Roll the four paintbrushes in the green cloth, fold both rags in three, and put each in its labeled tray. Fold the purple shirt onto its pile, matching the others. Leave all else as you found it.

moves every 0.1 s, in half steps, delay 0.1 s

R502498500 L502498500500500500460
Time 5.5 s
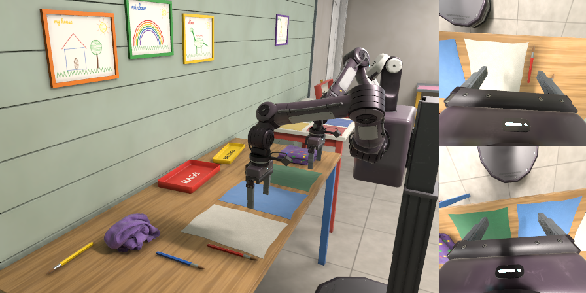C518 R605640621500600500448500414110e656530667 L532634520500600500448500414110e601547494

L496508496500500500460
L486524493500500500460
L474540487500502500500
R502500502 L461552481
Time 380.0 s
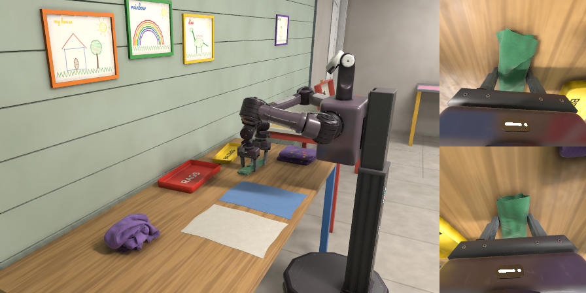C518 R554676720492599486586500448062e624587760 L540676696508599513415500552060e535578618

hold
R502498500500500500497 L502500500500500500497
hold
R502500498500500500497 L500498498500500500497
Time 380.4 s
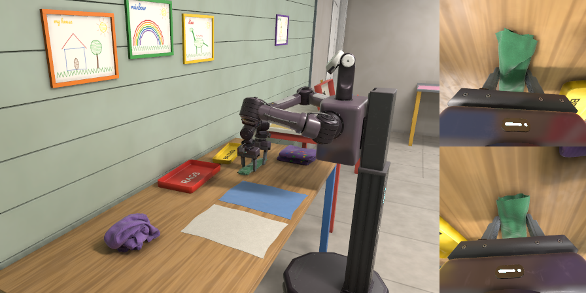C518 R554676720492599486586500448056e624587760 L540676696508599513415500552054e535578618

L500498498
R502498498500500502497 L502498498500500500497
hold
R502498500500500500497 L502498500500500500497
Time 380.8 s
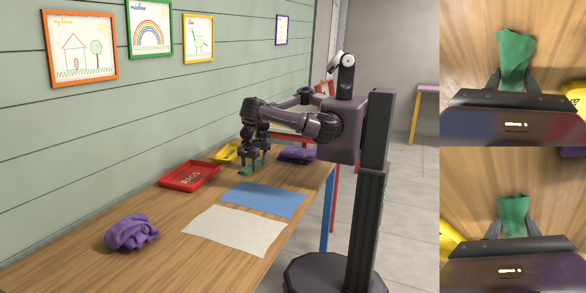C518 R554676720492599486586500448050e624587760 L540676696508599513415500552048e535578618

hold
R500498498500500500497 L502500498502500500497
Re494496496
R502498498500500500497 L502498498500500500497
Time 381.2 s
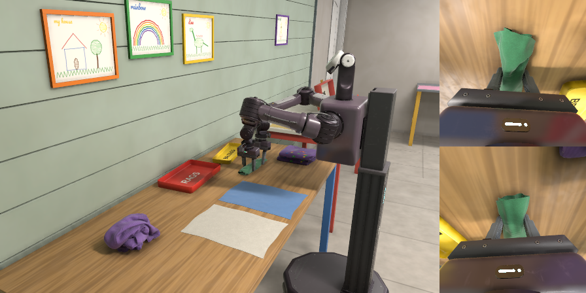C518 R554676720492599486586500448044e624587760 L540676696508599513415500552042e535578617

hold
R502500500500500500497 L502500498500500500497
hold
R502498498502500500497 L500498498500500500497
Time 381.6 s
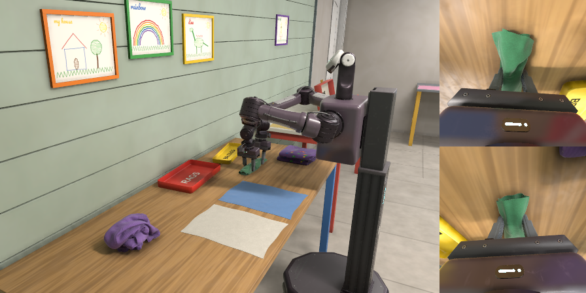C518 R554676720492599486586500448038e624587760 L540676696509599513415500552036e535577617

hold
R502500498500500500497 L502498498500500502497
hold
R502498500500500500497 L502498500500500500497
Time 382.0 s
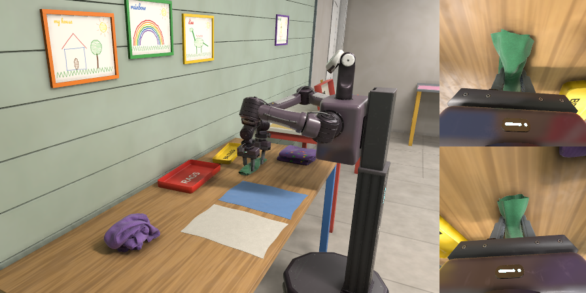C518 R554676720492599487586500448032e624587760 L540676696508599513415500552031e535577617

hold
R500498498500500500497 L502500498
L502500498500500500497
R502500498500500500497
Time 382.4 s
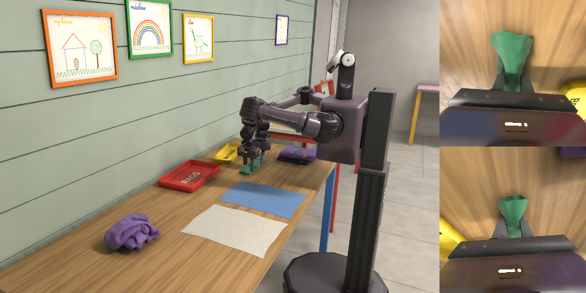C518 R554676720492599487586500448027e624587760 L540676696508599513415500552028e535577618

hold
hold
hold
hold
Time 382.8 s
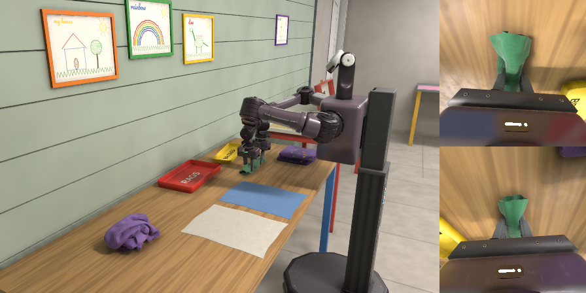C518 R554676720492599486586500448026e624587760 L540676696508599513414500552026e535577618

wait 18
L500498498500500500497
L500498498500500500496
R502498500 L500496498500500500508
hold
hold
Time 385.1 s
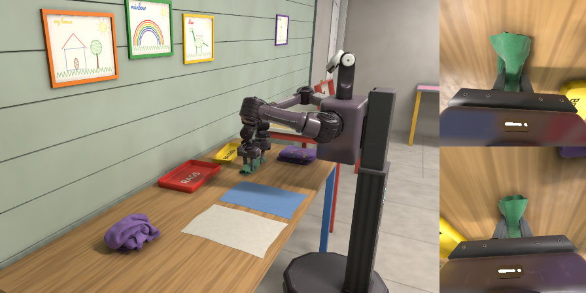C518 R554676720492599486586500448025e624587760 L540676696508599513414500552025e535577618

L502498500
hold
R502498500500500502500
hold
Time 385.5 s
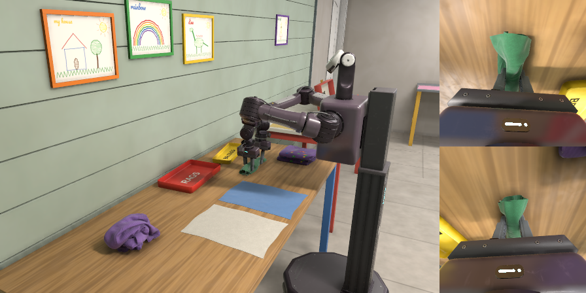C518 R554676720492599486586500448026e624587760 L540676696508599513414500552025e535577618

L502498498
R502500498
hold
hold
R500494500 L498494500
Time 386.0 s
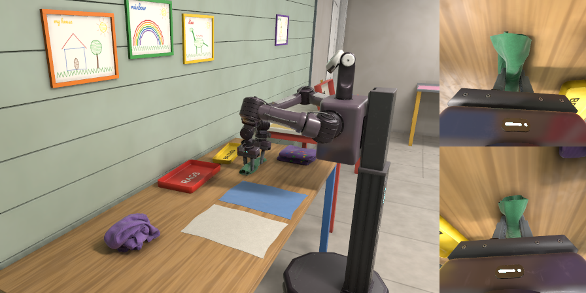C518 R554676720491599486586500448025e624587760 L540676696508599513414500552025e535577618

R498490502 L496490500
R494488502 L496488502
R494486504 L494486504
R492486506500500500497 L492484508500500500508
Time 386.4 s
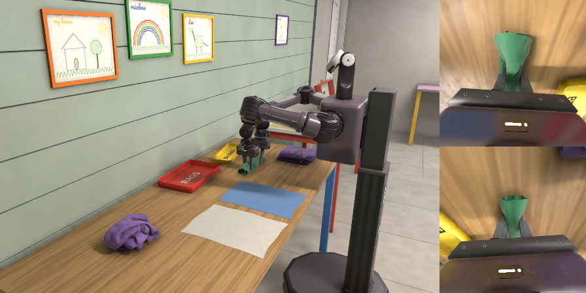C518 R553674721492599486586500448024e624586760 L538674696508599513414500552024e535577618

R492486508500500500496 L492486508
R492488508502500500508 L494488508
R494488506502500500497 L494490506
R496492504500500500500 L496492504502500502497
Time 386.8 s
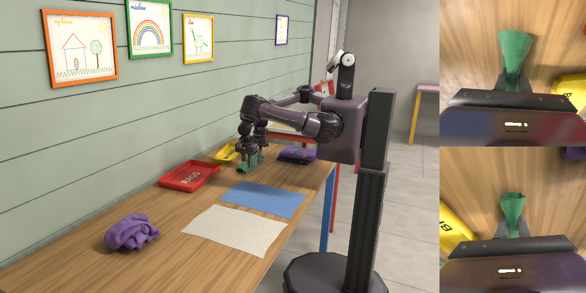C518 R551672723492599487586500448020e623585759 L537671699508599513414500552023e535576619

R496494504 L496492502
L498496502500498500497
R500498500500500500497 L500498500
R502498498 L502500498500500500497
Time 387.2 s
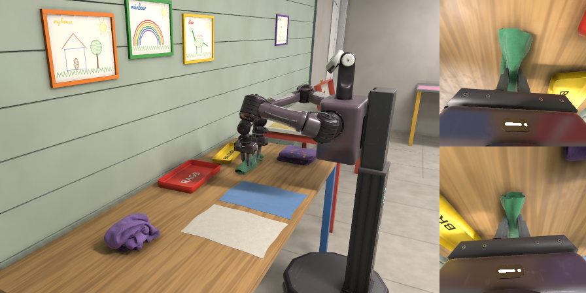C518 R550671723492599487586500448016e623584759 L536670699508599514414500551017e536575619

R502498498500500500497
L502498498
hold
hold
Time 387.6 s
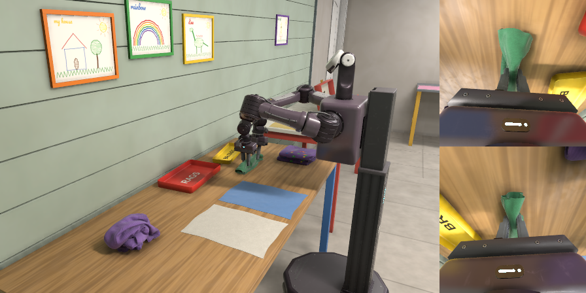C518 R550671723492599487586500448015e623584759 L536670699508599514414500551015e536575619

R498496512502498504500 L500496512502498502500
R495492528504496506500 L499492528502496506500
R494488542504494508500 L498488542504492510500
R490486550504492512500 L496486550506490512500
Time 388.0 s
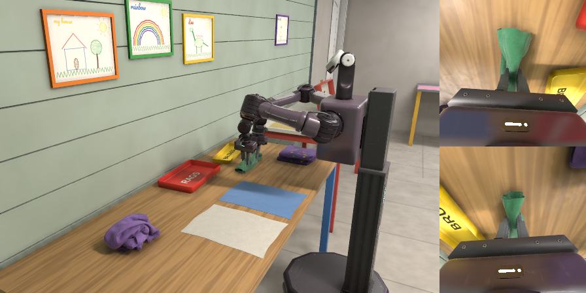C518 R549670728489599488587503450015e624584760 L535669703505599515413497550015e536575622

R488486552506490512500 L498486552506492512500
R490486552506490512500e516488505 L496484554506492512500
R488486550506490512500 L496486552508490512500e522498541
R488484550506492512500 L496486552508490512500
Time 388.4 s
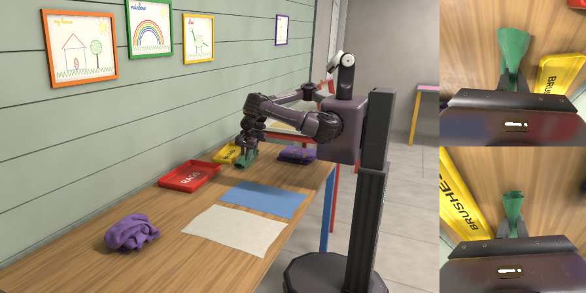C518 R546667740481598492589513457015e629582762 L534667715495598519411487543015e539575630

R490486550504492510500 L496486552506492510500
R490490550502492510500 L496490552504494510500
R490492552502492508500 L496492554504492510500
R492492550504492508500 L498492552504492508500
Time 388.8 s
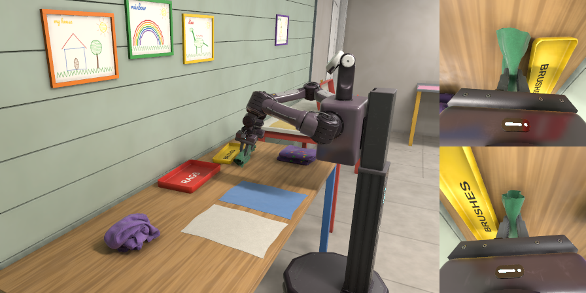C518 R544665752474596493590521462015e634581764 L533665727486597522410479538015e545575639

R490490550504492510500 L498492552504494508500
R490490550504494510500 L496490550506494510500
R488492548502494508500 L488490548506494512500
R482494545502492510500 L478494543506494512500
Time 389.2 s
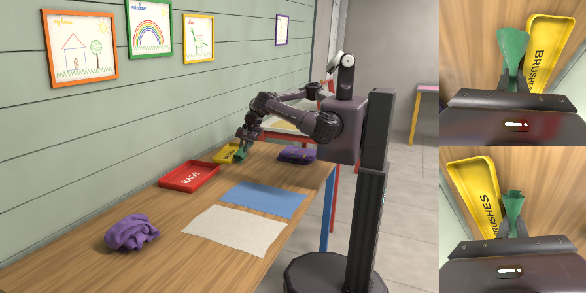C518 R541663765468595495590529467015e636581765 L531663739479595524410472532015e552577649

R467496535505496514500 L465496531507496514500
R457498526507498516500 L455496522507498518500
R451498518509500518500 L448498514507498520500
R447500516507500518500e476508491 L446500512507498518500
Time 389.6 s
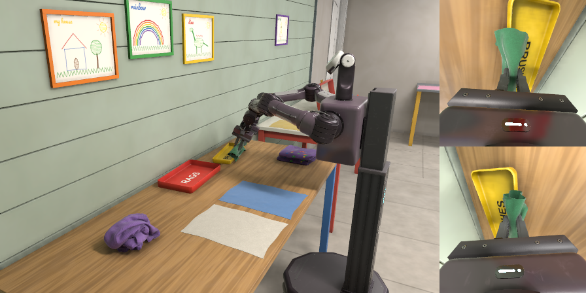C518 R533662772458591497587539471015e635583765 L523663746468591527413461529015e557580655

R447502518507500518500e470514489 L446502514507500516500
R449506518507500516500e466522487 L448504514507500514500
R456516514504500512500e468526487 L456512510505498514500
R464520509504500510500e472524489 L466520505504498512500e513546516
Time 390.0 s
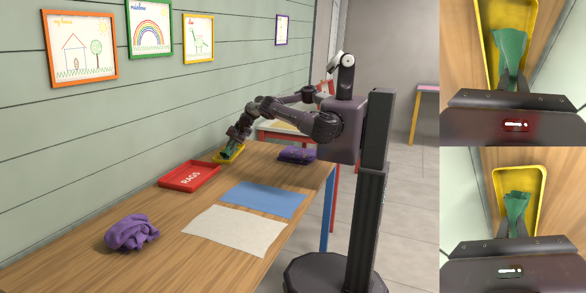C518 R521664776448585500582550473015e631586764 L512664750458586530418450527015e559584658

R480524505504502508500e482522493 L482522501e506546510
R494522500 L494522496502500504500
R500512498 L500512494
R502504498500500502500 L502502494
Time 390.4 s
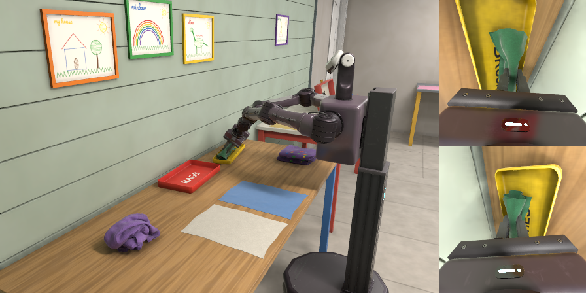C518 R517669778444583502580554473015e628589763 L508669751454583532420446526015e559591659

R502498498
hold
hold
R504500498502500504500 L504502492502500506500
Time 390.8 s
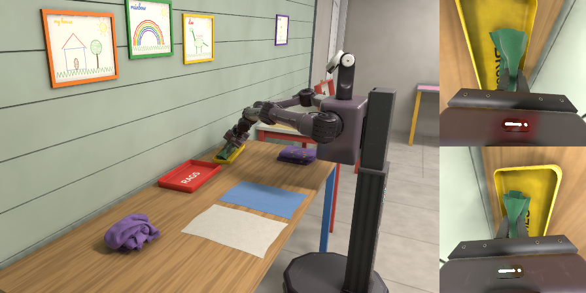C518 R517669778444582502579555473015e628590763 L508669751454583532420445526015e559591659

R506504496504500510500 L506502492504500510500
R508504496506500512500 L508502492504498512500e490512492
R508502496507500514500 L508502492505498514500
R508506496505498514500 L506506490505500514500
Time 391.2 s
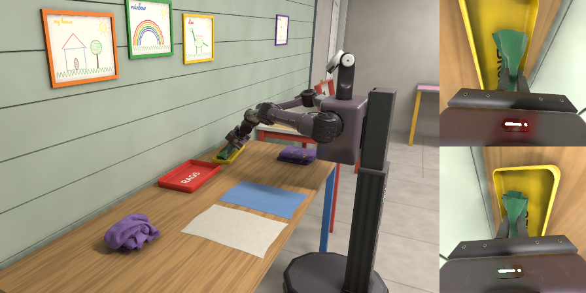C518 R518670777438578504575561475015e632591765 L509670751447578534425439524015e557591657

R508506496504500512500 L506506490502500512500
L504504492
hold
L502504496500500500500
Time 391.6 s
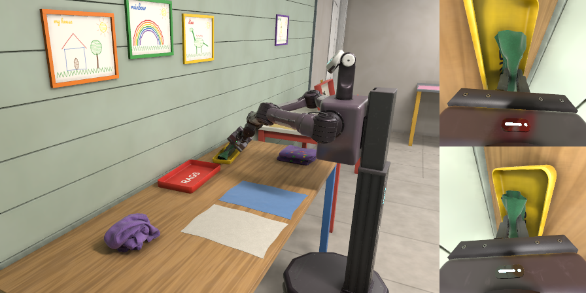C518 R518670777432573506570567477015e637593767 L510670750442573535429433523015e555591656

hold
hold
hold
hold
hold
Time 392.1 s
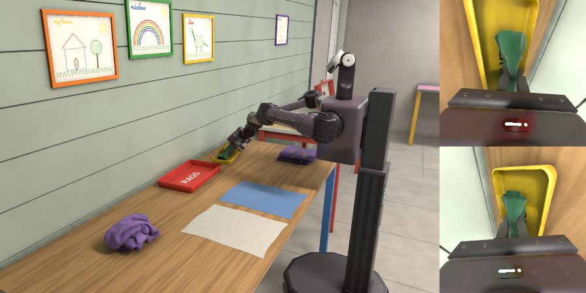C518 R518670777432573506570567477015e637593767 L510670750442573536430433523015e555591656

hold
hold
hold
hold
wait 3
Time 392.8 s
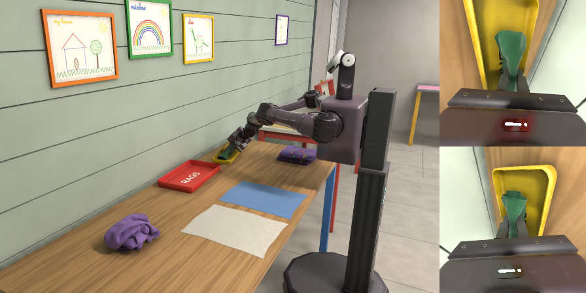C518 R518670777432573506570567477015e637593767 L510670750442573536430433523015e555591656

hold
hold
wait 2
R504502498500500498517 L504502494500500498516
R506502498 L504500494
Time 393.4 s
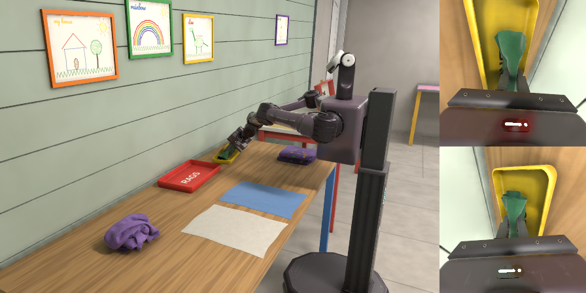C518 R518670777432573506570567477015e637593767 L510670750442573536430433523015e555591656

R506500498 L504500494
L504500496
hold
hold
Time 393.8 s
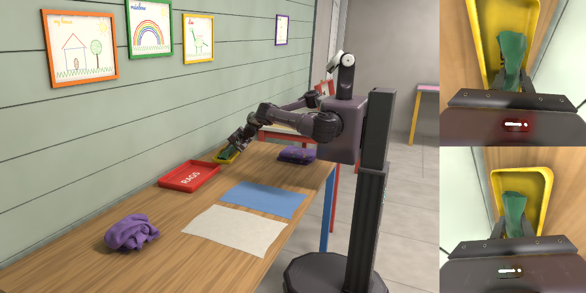C518 R519671777433574506571567477032e637593767 L510671750442573535429433523031e555591655

R502496496 L502496496
hold
hold
hold
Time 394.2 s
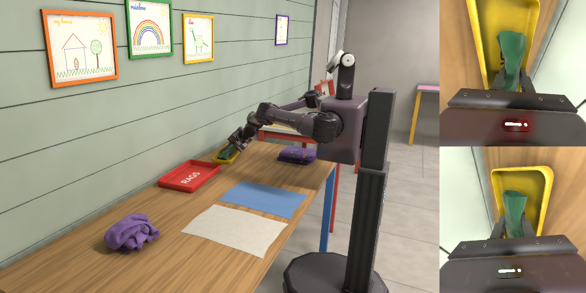C518 R519670777433574506571567477032e638593767 L510671750442574535429433523031e555590655

hold
hold
L502496496
hold
L502498496
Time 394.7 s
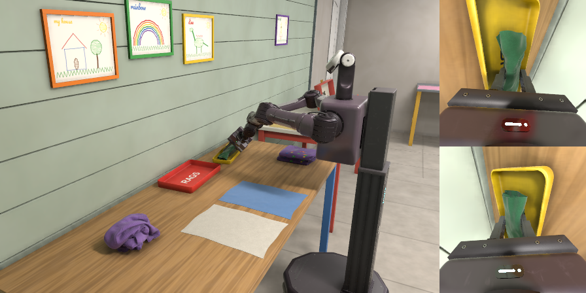C518 R519670777433574506571567477032e638593767 L510670750442574535429433523031e555590655

hold
hold
R508488494 L508488494500500498500
R516478491500500498500 L516478489
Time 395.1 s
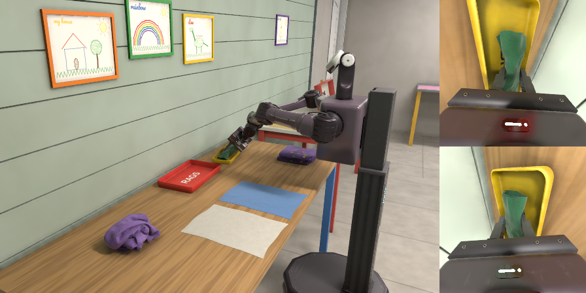C518 R519670777433574506571566477032e638593767 L511670749442574535429433523031e555590655

R524468489500500496500 L522468489498500496500
R526462489498500496500 L528464487
R528460489498500494500 L528460487498500494500
R528462487498500494500 L528462489498500492500
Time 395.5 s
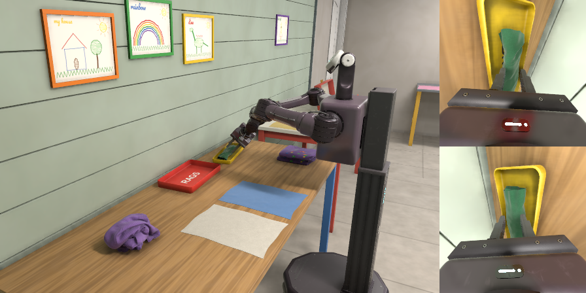C518 R524663775435576505573564476032e642590769 L516663748444576535428436524031e553586653

R528462487498500494500 L528462489498500492500
R528464489498500492500 L528464487498500494500
R526464489498500492500 L526464487498500494500
R524468489498498494500e506478498 L524468489498500494500
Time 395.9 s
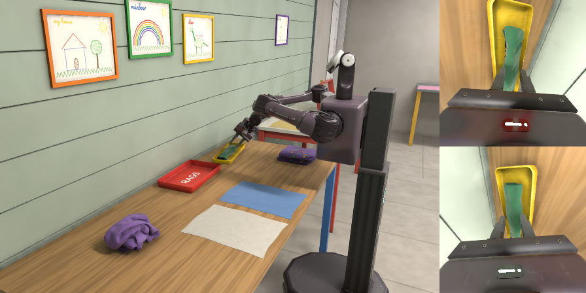C518 R530656773439579504576560475032e647586769 L522655746449579533424440525031e552580651

R518474491498498494500 L518474491498498494500e508486502
R514480493 L514482493
R508488496500500498500 L508488496
R504496498
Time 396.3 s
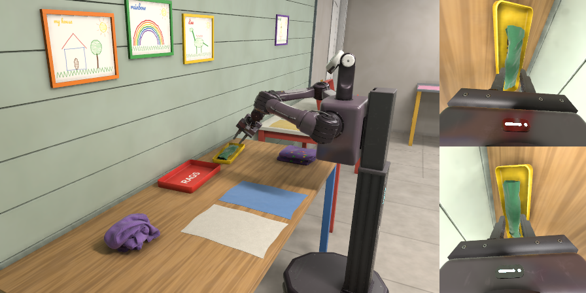C518 R534651772441581503578557475032e649582769 L525651745451581532422443525031e553577650

hold
hold
L500500496
hold
R500498496
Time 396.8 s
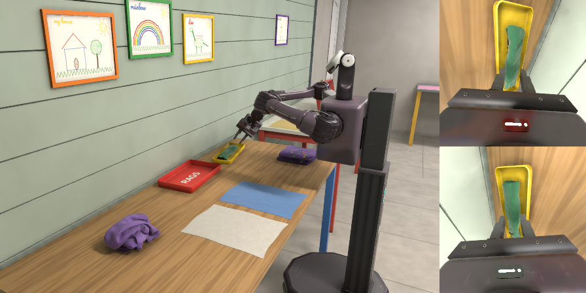C518 R534651772442581503578557475032e649581769 L525651745451581532422443526031e553576650

L500500496
hold
R502498496
hold
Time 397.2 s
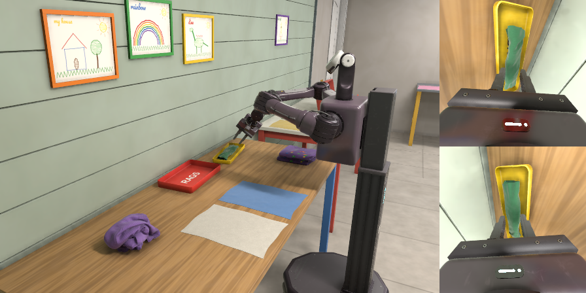C518 R534651772442581503578557475032e649581769 L525651744451581532422443526031e553577650

hold
B499502500
B496509500
B491519500
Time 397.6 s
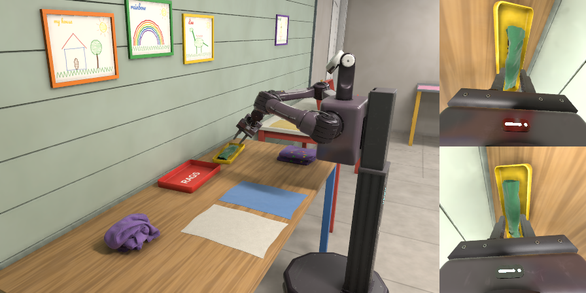C518 R534651771442581503578557475032e649582769 L525651744451581532422443526031e553577650

B486530500
B482539500
B479546499
B477551499
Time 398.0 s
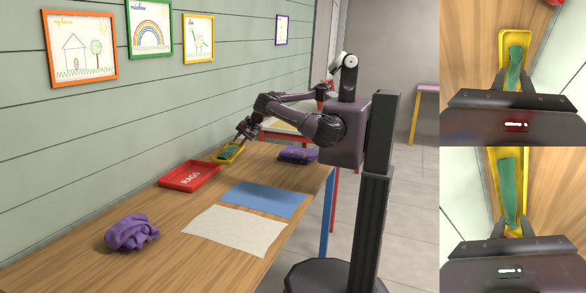C518 R532650755442581503578557475032e647581756 L523651728451581532422443525031e551576636

B475556500
B473559500
B473560499
B473559499
